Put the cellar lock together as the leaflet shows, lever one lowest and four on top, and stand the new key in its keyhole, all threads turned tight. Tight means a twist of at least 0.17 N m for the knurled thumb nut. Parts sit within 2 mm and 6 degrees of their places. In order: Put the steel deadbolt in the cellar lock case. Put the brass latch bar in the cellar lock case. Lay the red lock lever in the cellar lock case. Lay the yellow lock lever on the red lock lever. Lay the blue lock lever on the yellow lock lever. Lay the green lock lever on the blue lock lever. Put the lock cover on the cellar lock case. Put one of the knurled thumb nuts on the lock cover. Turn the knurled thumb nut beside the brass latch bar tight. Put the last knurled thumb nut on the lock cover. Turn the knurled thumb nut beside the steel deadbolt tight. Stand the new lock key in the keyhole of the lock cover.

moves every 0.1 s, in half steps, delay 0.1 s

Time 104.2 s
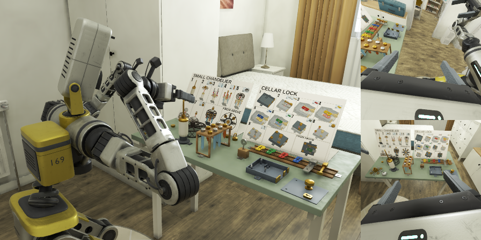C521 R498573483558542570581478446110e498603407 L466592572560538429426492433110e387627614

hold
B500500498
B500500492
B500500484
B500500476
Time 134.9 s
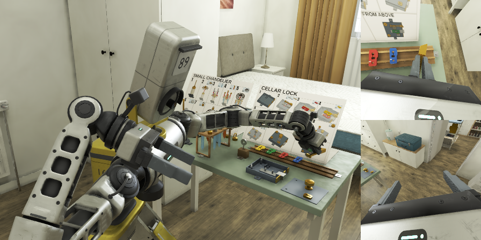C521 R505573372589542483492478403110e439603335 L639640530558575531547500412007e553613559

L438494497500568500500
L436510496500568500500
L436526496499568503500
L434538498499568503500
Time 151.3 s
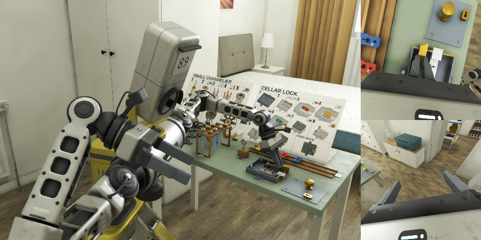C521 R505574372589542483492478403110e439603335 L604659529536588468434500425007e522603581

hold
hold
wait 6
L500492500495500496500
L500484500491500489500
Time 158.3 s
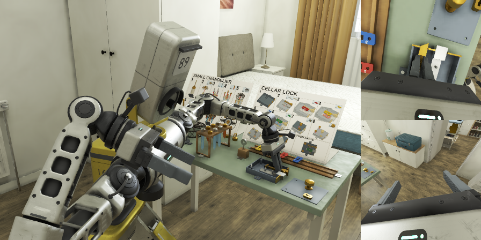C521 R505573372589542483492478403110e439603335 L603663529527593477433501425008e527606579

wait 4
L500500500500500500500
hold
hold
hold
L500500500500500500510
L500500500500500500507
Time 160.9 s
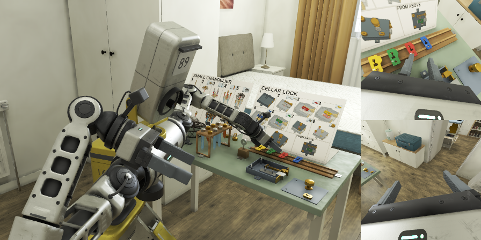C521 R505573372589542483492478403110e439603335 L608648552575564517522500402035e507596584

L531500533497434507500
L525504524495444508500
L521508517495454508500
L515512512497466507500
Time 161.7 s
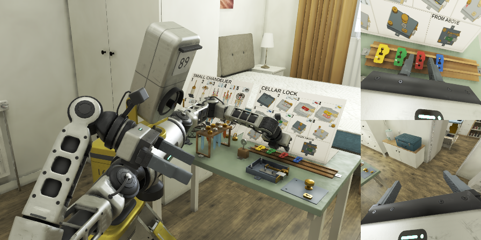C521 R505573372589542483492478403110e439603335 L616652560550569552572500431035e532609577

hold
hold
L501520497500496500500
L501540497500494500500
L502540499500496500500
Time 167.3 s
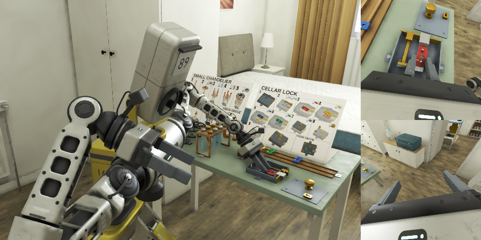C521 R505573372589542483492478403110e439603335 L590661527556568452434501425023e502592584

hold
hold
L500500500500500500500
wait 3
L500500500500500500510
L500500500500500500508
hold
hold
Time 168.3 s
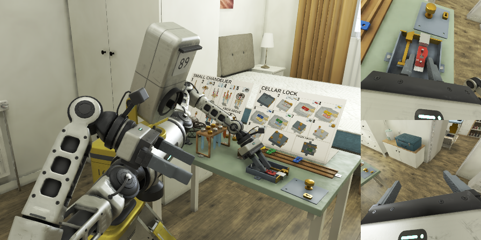C521 R505573372589542483492478403110e439603335 L590661527556568452434501425031e502592584

L500494500
L500478500
L504458509501492502504
L512444530502474503500
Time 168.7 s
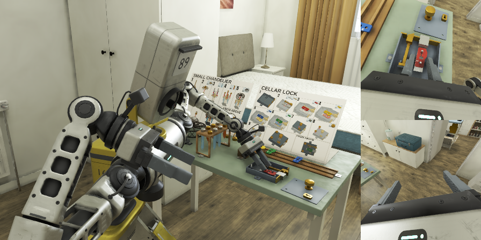C521 R505573372589542483492478403110e439603335 L590657527556568453435501424034e501591584

L519444552503456505500
L523460564503446508500e490458488
L523476568504440509500e498480494
L520484575502436511500
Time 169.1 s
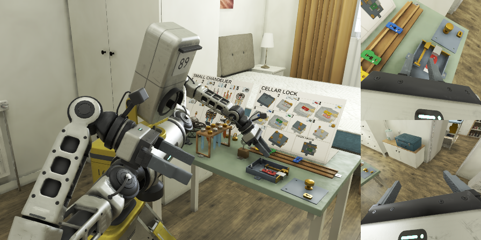C521 R505573372589542483492478403110e439603335 L594647539565572475464500407035e498582581

L512488578500434512500
L507492577499434513500
L501494575498434516500
L497498576496436517500
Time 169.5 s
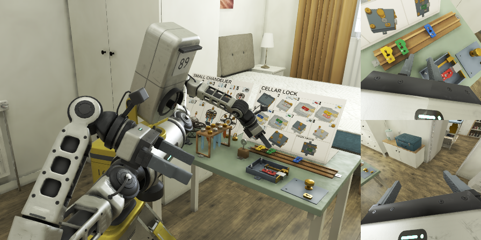C521 R505573372589542483492478403110e438603335 L597645556561579508513500401035e499582581

L493502574495436518500
L493506569492436517500
L492510565491442515500
L492522553492452510500
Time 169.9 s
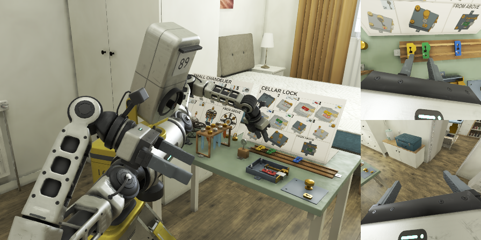C521 R505573372589542483492478403110e439603335 L595645572541586529559500419035e506584582

L493532538494466506500
L498532518498482504500
L499524506499494503500
hold
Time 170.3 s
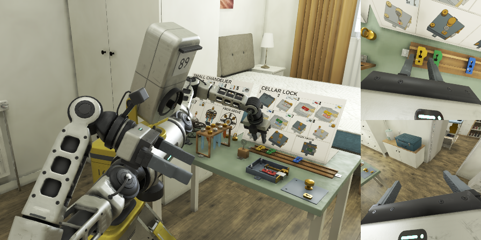C521 R505573372589542483492478403110e439603335 L594652579530589534575500434035e510587582

L500502500
hold
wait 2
L501520502
L501540502
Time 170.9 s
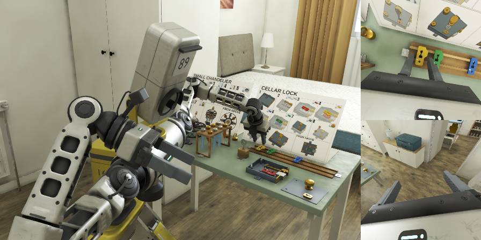C521 R505573372589542483492478403110e439603335 L594652579530589534575500434035e511587582

L500540500
L502528499
L502516499
hold
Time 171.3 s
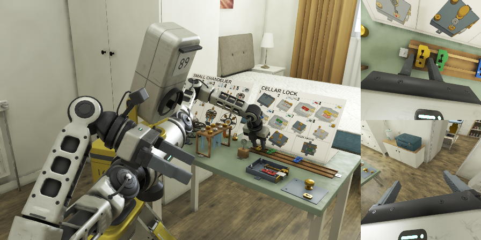C521 R505573372589542483492478403110e439603335 L595660579530589534575500433035e513589582

hold
L498502501500500500480
hold
hold
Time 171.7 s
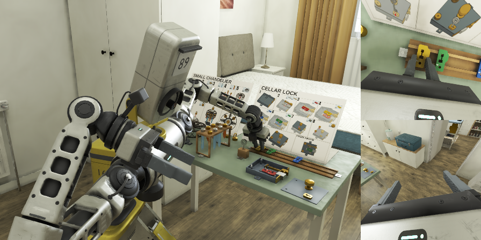C521 R505573372589542483492478403110e439603335 L595660579530589534575500433023e513589582

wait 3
L499482496500504500500
L500464486500512500500
L498454461500534500500
L496458436500556500500
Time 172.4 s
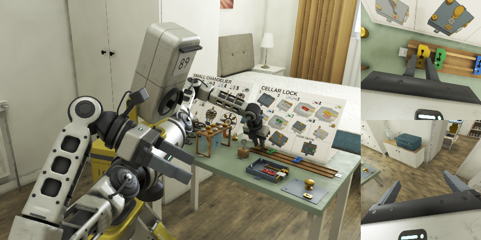C521 R505573372589542483492478403110e439603335 L595656578531589532572500430023e511588582

L495466420500568500500
L495474415500572500500
L495484415500572500500
L495492415498572501500e493512504
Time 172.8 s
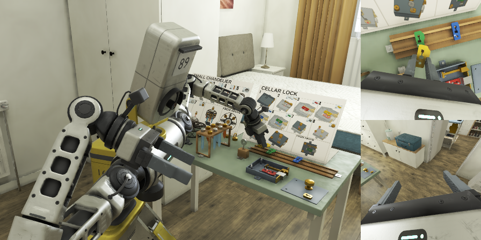C521 R505573372589542483492478403110e438603335 L593649561543589514531501405023e505583581

L495502415498572501500
L494510418500572500500
L494516421500570500500
L493522426499566498500
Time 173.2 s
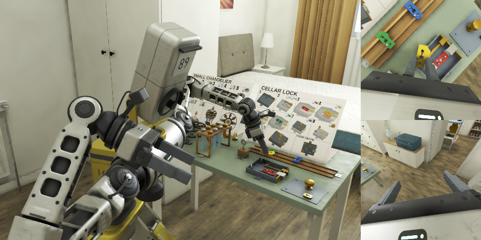C521 R505573372589542483492478403110e438603335 L592649543544589490476500403023e506587582

L493524438499554498500
L494524451500542500500
L496522472500526500500
L497518485500514500500
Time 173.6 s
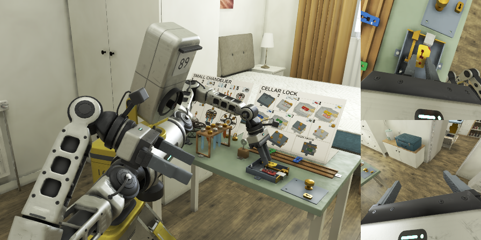C521 R505573372589542483492478403110e439603335 L591654529536589472438500421023e511592583

L498510494
hold
hold
hold
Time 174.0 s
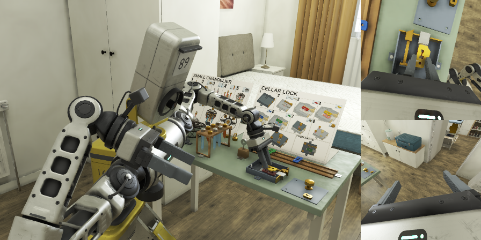C521 R505573372589542483492478403110e439603335 L590656527534589470433500425023e513593582

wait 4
L500502500
L500506500498498501500
L500510500
L500510500
L500510500
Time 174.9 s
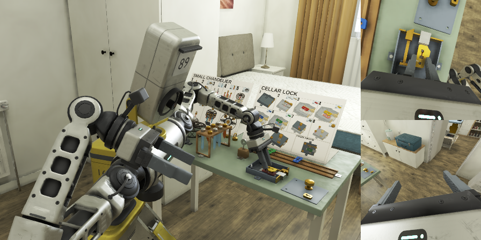C521 R505573372589542483492478403110e439603335 L590658527534589470434499425023e513593582

L502510499
L502508499
L500508500
L500510500
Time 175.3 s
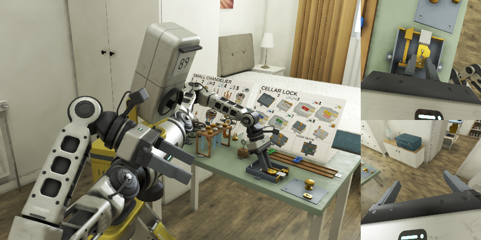C521 R505573372589542483492478403110e439603335 L590660527534589470434499425023e514594582

L500508500
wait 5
L500500500
hold
hold
hold
L500500500500500500510
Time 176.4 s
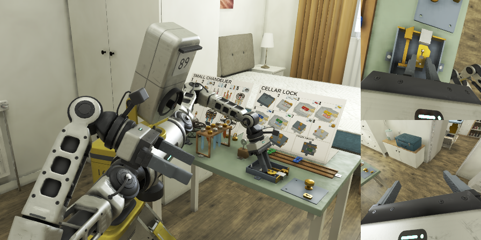C521 R505573372589542483492478403110e439603335 L591661527534589470434500425023e514594582

L500500500500500500508
hold
hold
L500494500
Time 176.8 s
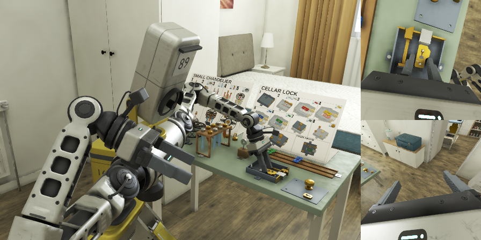C521 R505573372589542483492478403110e439603335 L591661527534589470434500425031e514594582

L499476503
L503452512500494500504
L510424530498482497500
L512408547496472493500
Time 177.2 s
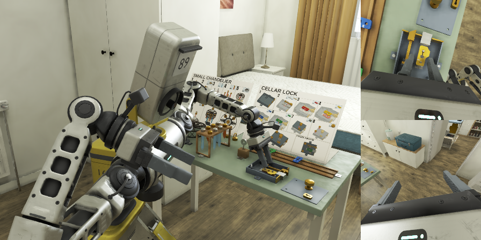C521 R505573372589542483492478403110e439603335 L591653529535589471437500422035e512592582

L513400556496466493500
L516398561496462493500
L517398563497462492500
L520402563496458491500
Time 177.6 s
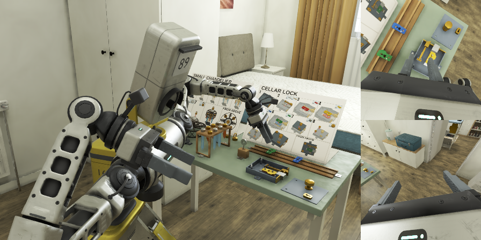C521 R505573372589542483492478403110e438603335 L594630541547586479460500408035e503586582

L528408565498448489500e495486496
L539428560500442488500
L552466543501438487500
L556502523501438487500
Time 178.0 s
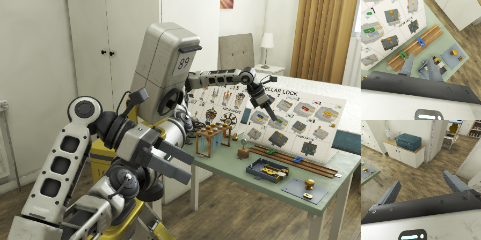C521 R505573372589542483492478403110e438603335 L601613555559581500500500400035e502582581

L551530505501450490500
L544546495503462493500e564526496
L539550491504466495500e572546496
L535548492501468494500e562526489
